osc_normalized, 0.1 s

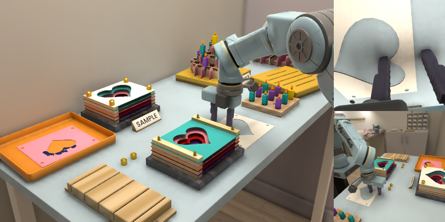R 624 -311 812, 0 0 -100, 100 -2 0, 39. Base. Camera 172 467 1264, 59 -69 -42, -76 -65 -2

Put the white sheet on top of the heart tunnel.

[0.003, -0.001, -0.002, 0.000, 0.000, 0.000, 0.33, 0.000, 0.000, 0.000]
